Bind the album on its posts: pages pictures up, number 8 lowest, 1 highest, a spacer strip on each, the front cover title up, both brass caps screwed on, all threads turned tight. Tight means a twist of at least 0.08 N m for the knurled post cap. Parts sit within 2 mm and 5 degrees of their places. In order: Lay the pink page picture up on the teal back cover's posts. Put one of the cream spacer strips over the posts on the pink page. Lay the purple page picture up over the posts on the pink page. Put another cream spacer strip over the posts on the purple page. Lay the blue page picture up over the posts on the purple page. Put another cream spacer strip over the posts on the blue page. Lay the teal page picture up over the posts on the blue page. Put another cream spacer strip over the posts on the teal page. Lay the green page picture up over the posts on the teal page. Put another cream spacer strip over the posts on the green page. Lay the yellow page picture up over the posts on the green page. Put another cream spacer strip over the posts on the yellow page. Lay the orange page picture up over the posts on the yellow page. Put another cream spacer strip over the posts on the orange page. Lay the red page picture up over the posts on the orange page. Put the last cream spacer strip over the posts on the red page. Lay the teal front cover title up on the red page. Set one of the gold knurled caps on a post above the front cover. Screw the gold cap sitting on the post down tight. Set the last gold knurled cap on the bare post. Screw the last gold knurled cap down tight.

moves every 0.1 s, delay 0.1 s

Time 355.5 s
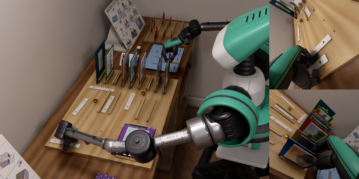C536 R546734633497600502404497528000t515540624i524555625m507555625r491540560l479539554e656687629 L428775522471596507478500402008t517470607i518437607m507456570r490460562l479460556e507715460

Rr499501498l500501498 Lt501493497m500500497r500500497l500500498
hold
Lm500500497r500499497l500499498
Rt502515495r500501499l500501499
R499500500 Lm500500497l500499498
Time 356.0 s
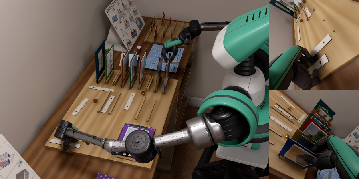C536 R546734633497600502404497528000t515540624i524554625m507555625r490541557l479540552e656687629 L428775522471596506478500402008t517470607i518438608m507456565r491459558l479460553e507715460

R499500499 Lm500499498r499499499
Rr500501499l500501499
hold
Lr500499499l500499500
